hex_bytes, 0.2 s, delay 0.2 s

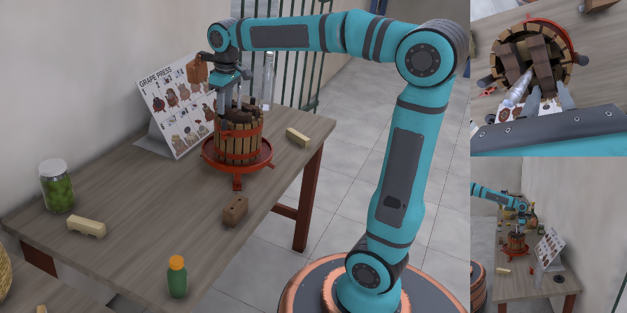R -9 619 1215, 0 100 0, -49 0 -87, 32. Camera 837, 2 55 84, 100 -4 0

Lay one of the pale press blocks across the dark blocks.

7589A87197FE7637E1B58
